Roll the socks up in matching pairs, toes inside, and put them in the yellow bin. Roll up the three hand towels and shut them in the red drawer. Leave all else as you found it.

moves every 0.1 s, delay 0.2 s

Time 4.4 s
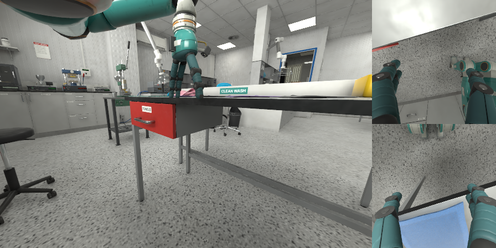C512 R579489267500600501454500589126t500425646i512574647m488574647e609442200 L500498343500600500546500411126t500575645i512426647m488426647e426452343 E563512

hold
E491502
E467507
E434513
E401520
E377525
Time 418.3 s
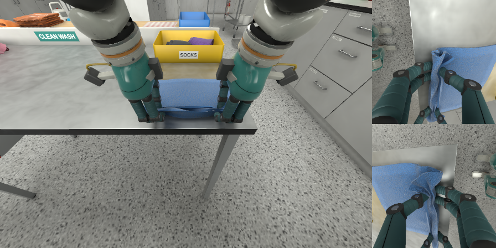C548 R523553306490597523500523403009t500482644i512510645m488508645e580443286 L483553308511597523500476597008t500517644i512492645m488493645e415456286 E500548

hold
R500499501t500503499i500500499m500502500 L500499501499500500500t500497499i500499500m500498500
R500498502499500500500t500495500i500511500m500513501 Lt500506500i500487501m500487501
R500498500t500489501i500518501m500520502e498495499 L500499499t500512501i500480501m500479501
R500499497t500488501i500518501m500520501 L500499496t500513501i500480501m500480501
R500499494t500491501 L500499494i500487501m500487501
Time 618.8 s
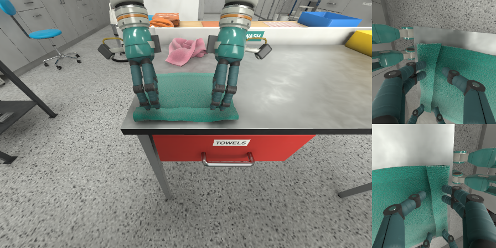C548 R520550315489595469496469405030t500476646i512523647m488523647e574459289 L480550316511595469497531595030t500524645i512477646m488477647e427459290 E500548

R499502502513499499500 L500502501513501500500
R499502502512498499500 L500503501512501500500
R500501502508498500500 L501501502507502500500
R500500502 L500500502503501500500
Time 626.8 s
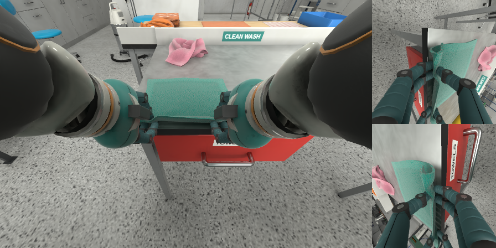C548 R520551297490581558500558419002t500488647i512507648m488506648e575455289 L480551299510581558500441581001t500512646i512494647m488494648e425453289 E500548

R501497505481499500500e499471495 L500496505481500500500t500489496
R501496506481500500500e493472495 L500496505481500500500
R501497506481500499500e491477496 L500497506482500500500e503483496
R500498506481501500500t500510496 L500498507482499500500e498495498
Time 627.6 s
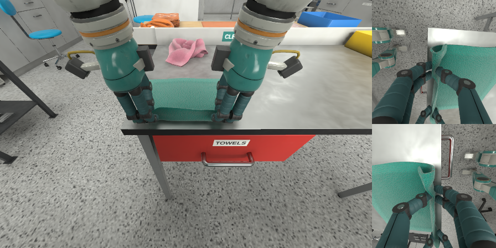C548 R520548301490599511499511401002t500488646i512508648m488507648e575436285 L480549303510599511499489599001t500511646i512494647m488493648e424436286 E500548

R500500505481501501500e504526505 L500499506481499499500
R500500505481501500500e497525505 L500500506481499499500
R500500505482501500500e494526505 L500501506482499499500
R501501506482502501500e491528504 L500501507483499499500
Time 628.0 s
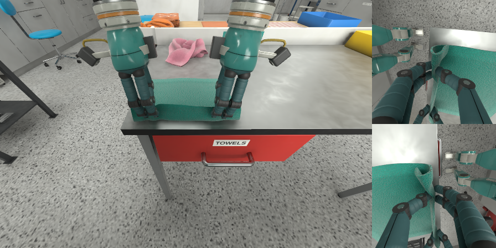C548 R520548304489598481497481402002t500489646i512508648m488507648e579446287 L480548305511598481497519598001t500511646i512493648m488493649e421447287 E500548

R501503507482502501500e486530504 L500503507482499499500
R500503507482502501500e481531504 L500503508482498499500
R500505507482502501500 L499505509482498499500
R500505509483502501500 L500505510483498499500
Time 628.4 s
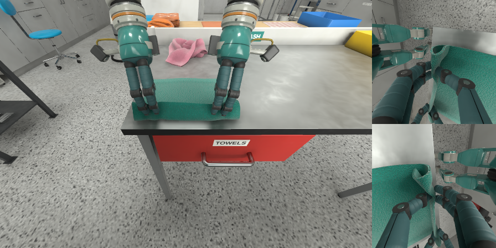C548 R520548306487589456495455411001t500489646i512508648m488507648e574458289 L481548308513589455496545589000t500510646i512493648m488493649e426459289 E500548

R501506508486502501500 L500506509486498499500
R501506505490502501500 L500506506491499500500
R501503502494501500500 L499504503495499500500
hold
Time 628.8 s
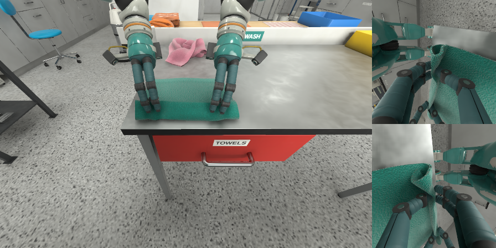C548 R520549309485576437494436424001t500489646i512508648m488507648e563473289 L481550310515576437495565576000t500510646i512493648m488493649e438474290 E500548

R500501500500500500500
R500501500
hold
hold
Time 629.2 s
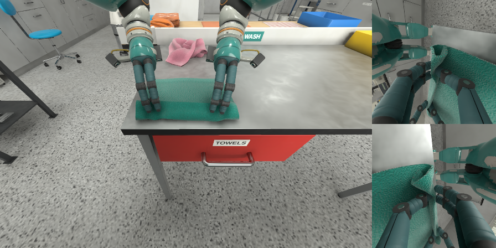C548 R520550310483571432494430429001t500489646i512508648m488507648e559478289 L481551311517571432494570572000t500510646i512493648m488492649e443478289 E500548

hold
hold
R501500503506499499500i500491496 L499499502506501501500t500492496i500508496
R502499504511499499500t500502498i500498498m500499498 L499499504511501501500t500498498i500501498m500503497
R501497504513499499500t500492500i500509499m500510499 L499497504513501501500t500509500i500490499m500491498
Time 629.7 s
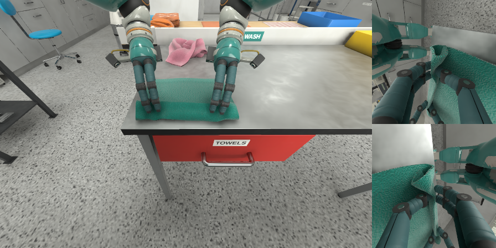C548 R520550310483571432494430428001t500489646i512508648m488507648e559478289 L481551311516572432494569572000t500510646i512493648m488492649e443478289 E500548

R500499504513499499500t500485500i500516499m500517499 L499499503513501501500t500515500i500483499m500484498
R500499504514499499500t500485500i500517499m500518499 L499498504513502501500t500516500i500482499m500483498
R499501499500500501500t500502499i500498499m500500499 L500501500498500500500i500488500m500488500
Rt500508500i500493500 Lt500504500i500495500
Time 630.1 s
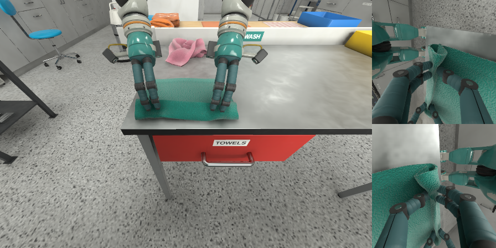C548 R520549312486581443494442419016t500482646i512516647m488514647e566469290 L480550313514583446494555583013t500517645i512486647m488486647e433469290 E500548

Rt500510500i500491500m500491500
Rt500505500
hold
hold
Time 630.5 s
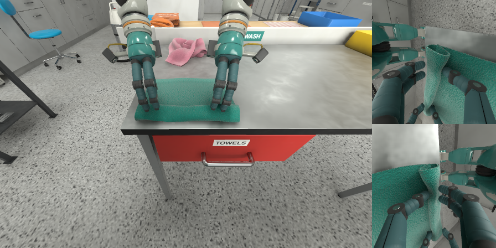C548 R520550311485581443494442419015t500483646i512516647m488515646e567469290 L480551313514582444494557582034t500526645i512475647m488475647e434470290 E500548

hold
R499499500503499500500t500492500i500508500m500508500 L501498500503501500500
R499497500506498499500t500489500i500511500m500511500 L501496500505502500500
R499496502509497499500 L500494501508503500500
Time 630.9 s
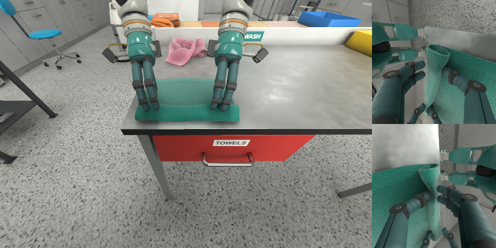C548 R520550311485581443494442419011t500485645i512514647m488514647e567469290 L480551313514582444494557582034t500526645i512475647m488475647e434470290 E500548

R499497503511496499500t500494500 L501496502511504500500
R499497503512496500500m500503500 L501497502512503500500e489479499
R500499503512497500500 L500498502512502500500
R501501503512499500500 L500500503512501500500
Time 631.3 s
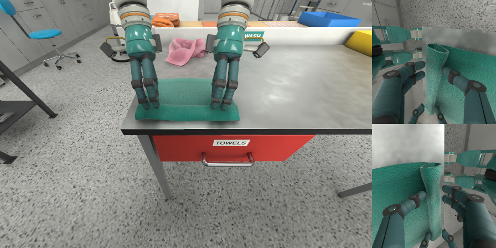C548 R520548312489588453497453412032t500475646i512524647m488524647e570463290 L480549314512588454498546589034t500526645i512475647m488475647e430464290 E500548

R500502503513500499500e507483498 L499503503512501500500
R500503504513500499500 L500504504512500500500
R500503505513500500500 L500503504513500500500
R500505505512500500500 L500504504513500500500
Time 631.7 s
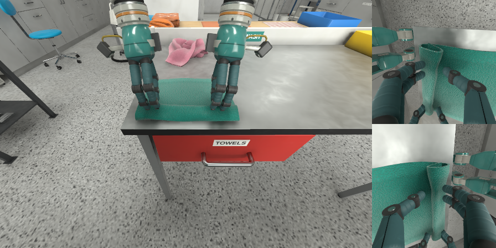C548 R520549314490596473500473404034t500474646i512525647m488525647e574457289 L480550316511596473501527596034t500526645i512475647m488475647e426457289 E500548

R500503506512500500500e501486499 L500503506512500500500
R500502505511500500500 L500502504510500500500e501487499
R500500503509500500500 L500500502508500500500e501486499
R500497501507500500500 L500497500507500500500
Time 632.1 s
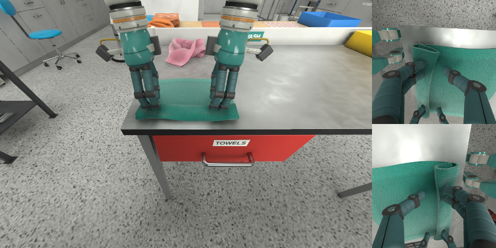C548 R520551317490599490499490400034t500474646i512525647m488525647e576451288 L480551318511599491501509600034t500526645i512475647m488475647e423452288 E500548

R500495499505500500500 L500496498505500500500
R500491499505500500500 L500491499504500500500
R500490499505500500500 L500490498504500500500
R500491498504500500500 L500491499504500500500
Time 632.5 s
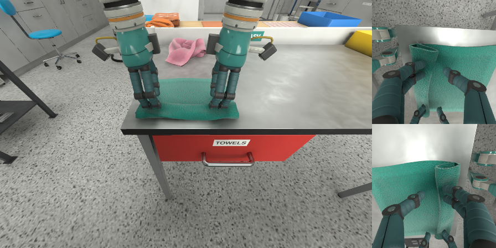C548 R520549317490599500500500400034t500474646i512525647m488525647e576446288 L481549319511599500501500600034t500526645i512475647m488475647e423446288 E500548

R500492498 L500492499
R500496499501500500500 L500496499501500500500
hold
hold
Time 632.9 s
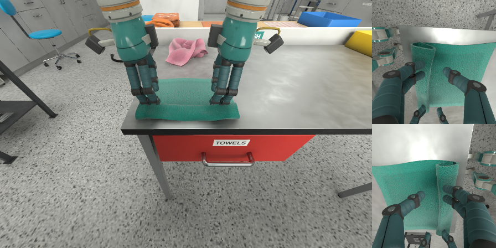C548 R520546316490599505499505400034t500474646i512525647m488525647e577441287 L481546318511599505501495600034t500526645i512475647m488475647e422442287 E500548

hold
R500498496502500500500t500496500i500504500m500504500 L500498496502500501500t500505500i500496500m500496500
R500496491505500500500t500488500i500513500m500512500e496486497 L500496491504500501500t500513500i500487500m500487500
R500495486507500500500t500486500i500515500m500514500e493480496 L500495486507500500500t500514500i500486500m500486500
R499496483509499500500 L499496482509500500500
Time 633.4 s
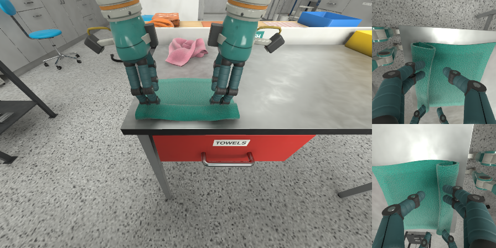C548 R520545316490599507499507400035t500473646i512525647m488526647e577440286 L481545317510599506501494600036t500527645i512474647m488474647e423441286 E500548

R499498482509500500500 L499498480509499500500i500494500
R500499482509500500500m500503500 L500499482509500500500
R500504481510500500500 L500504481509500500500
R500508481510500500500 L500509481509500500500
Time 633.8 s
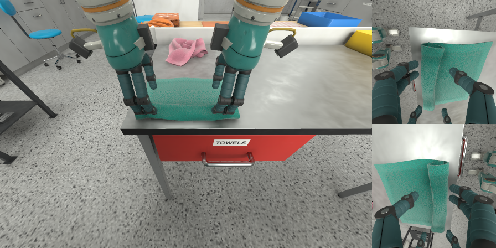C548 R520543310490598517500517401061t500460646i512539647m488538647e574431284 L480544312510598517501483599061t500540645i512462647m488462647e424433285 E500548

R499511485510500500500 L500512485510500500500
R499514490511501500500 L500514490511500500500
R500516495513501500500 L500516495513500500500
R500517498514500500500 L500517499515500500500
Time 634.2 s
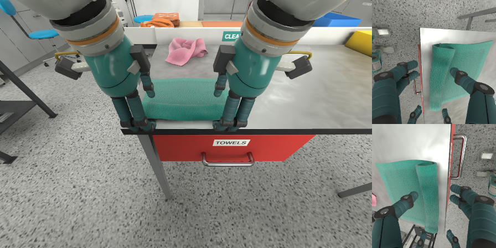C548 R520546301490594532500532405063t500459646i512540647m488540647e574435286 L480547303510594532501468595063t500541645i512460647m488460647e423437286 E500548

R499518499514500501500 L500518500514499500500
R499517500512500501500 L501517500511500500500
R500514499508500500500 L500515500508500500500e507521503
R500510500505500500500 L500511500505500500500
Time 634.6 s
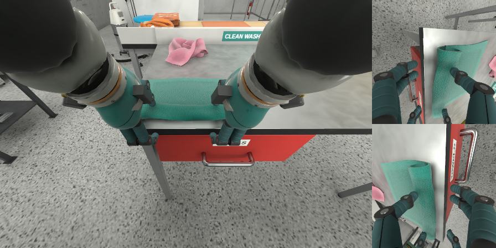C548 R520552300490587548500548412063t500459646i512540647m488540647e573449289 L480553302511587548501451587063t500541645i512460647m488460647e424451289 E500548

R500506500
hold
hold
R500501499t500501500i500499500m500499500 L499501500500500500500t500499500i500501500m500501500
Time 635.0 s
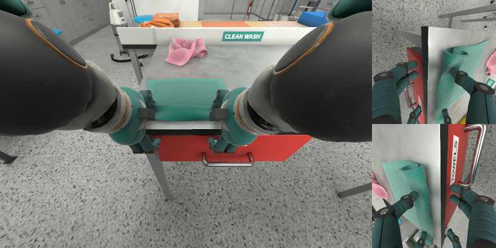C548 R520558300490581557499558418064t500459646i512540647m488540647e571456290 L481558302511581557500443582064t500541645i512460647m488460647e426457290 E500548

R500501496502500500500t500505500i500495500m500495500 L499501496502500500500t500495500i500505500m500505500
R500500492505500500500 L499501491505500500500
R500500490506500500500t500505500i500495500m500495500 L500501489506500500500t500495500i500505500m500505500
R500500490505500500500t500505500i500495500m500495500 L500500489505500500500t500495500i500505500m500505500
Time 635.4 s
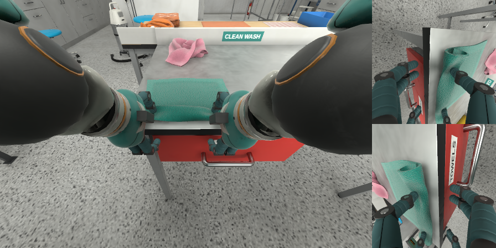C548 R520558299490580559500559420060t500461646i512538647m488538647e571457290 L480559301511580559500441580061t500540645i512462647m488463647e426458289 E500548

R500500492505500500500t500505500i500495500m500495500 L500500491505500500500t500495500i500505500m500505500
R500500493505500500500t500505500i500495500m500495500 L500500492505500500500t500495500i500505500m500505500
R500500493505500500500t500505500i500495500m500495500 L501499494505500500500t500495500i500505500m500505500
R500499495505500500500t500506500i500495500m500495500 L501499496505500500500t500495500i500505500m500505500
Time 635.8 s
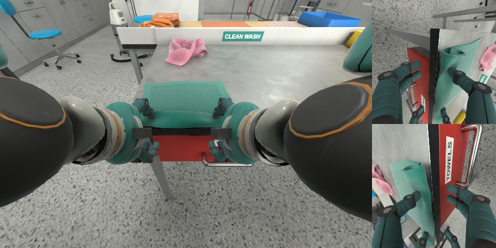C548 R520558296490575565500566425049t500466646i512532647m488532647e568462290 L480558297511575565500434575051t500536646i512468647m488468647e428463290 E500548

R500499497505500500500t500506500i500495500m500494500 L500499497504500500500t500495500i500505500m500505500
R500499498505500500500t500506500i500495500m500495500 L500499498504500500500t500495500i500505500m500505500
R500499499504500500500t500506500i500495500m500495500 L500499499505500500500t500495500i500505500m500505500
R500499500504500500500t500506500i500495500m500494500 L500499500505500500500t500495500i500505500m500505500
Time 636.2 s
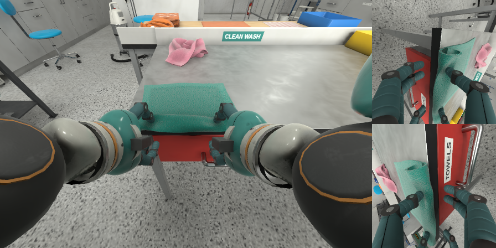C548 R520558294490570571500571430038t500472646i512527647m488526647e566466290 L481558295511570570500429571041t500531646i512473647m488474647e430467290 E500548

R500499501504500500500t500506500i500495500m500494500 L500499501504500500500t500495500i500505500m500505500
R500498501504500500500t500506500i500495500m500494500 L500499502504500500500t500494500i500505500m500505500
R500498501503500500500t500506500i500495500m500494500 L500499501t500494500i500505500m500505500
R500498501t500507499i500495500m500494500 L500498501t500494500i500505500m500505500
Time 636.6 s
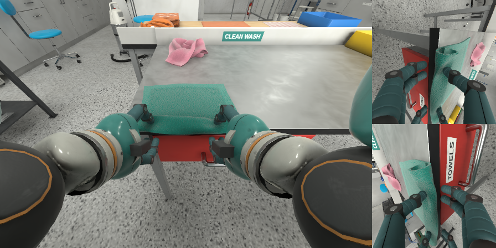C548 R519557294489565575500575434026t500478646i512521647m488520647e565469290 L481557296511565575500425566030t500526646i512479647m488479647e431470290 E500548

R500498501t500507499i500495500m500494500 L500497501t500494500i500505500m500505500
R500497500t500507500i500495500m500494500 L500497501t500494500i500505500m500506500
R500497500t500506500i500495500 L500497500t500494500i500505500m500506500
R500496501i500495500 L500497500t500494500i500505500
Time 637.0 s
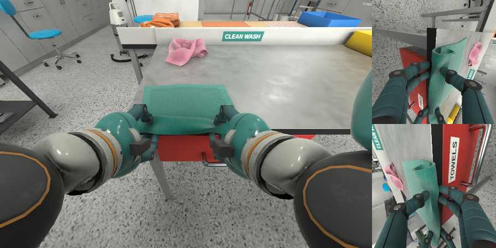C548 R519556294489564576500577436013t500484646i512516647m488514647e564469290 L480556296511564576500424565018t500520646i512484647m488485647e432470290 E500548

R500497501t500504498i500497499m500496499 L500497501t500493500i500504500
R500497501t500508496i500495498m500493497 L500497501t500495498i500503499m500503499
Rt500510496i500494498m500491497 Lt500492497i500506498m500507498
Ri500494498 Lt500491496i500507497m500509497
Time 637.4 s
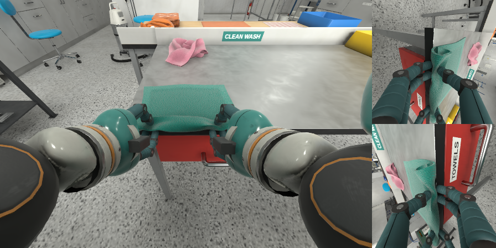C548 R520555295490564576500577436008t500487646i512512647m488512647e564468290 L480555296511564576500424565009t500515647i512489647m488489647e431469290 E500548

hold
hold
hold
R500497502497500499500 L500497502497500500500
R500494503492500499500 L500494503492500500500
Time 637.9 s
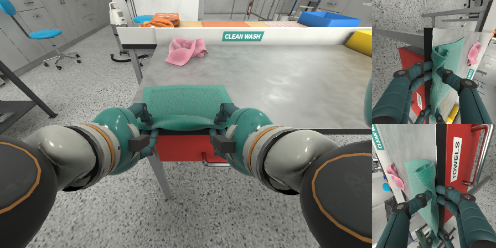C548 R519554295490564576500577436005t500488646i512511646m488510647e565467290 L481554296511564576500424565005t500513646i512491646m488491646e431469290 E500548

R501491505487501500500 L500491504487500500500
R501491505484500500500e516463498 L500491504484500500500
R500491506482500500500t500508497i500496499 L500491505482500500500
R500493506481500500500 L500492506482500500500
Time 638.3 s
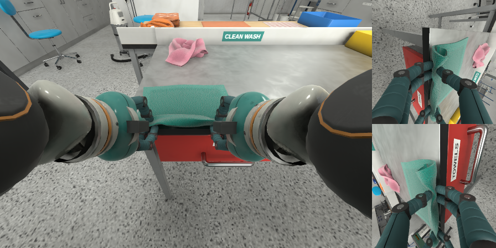C548 R520551296491574567500567426005t500488646i512511646m488511647e568460290 L481552297511574566500433575005t500513646i512491646m488491647e428461290 E500548

R500494506482500500500t500507497m500493497 L500493506482500500500
R501495506482500500500 L500494506482500500500
R501496506481500500500t500506498m500494498 L500495505482500500500
R501496506481500500500i500496499 L499496506481500500500t500492497e508471495
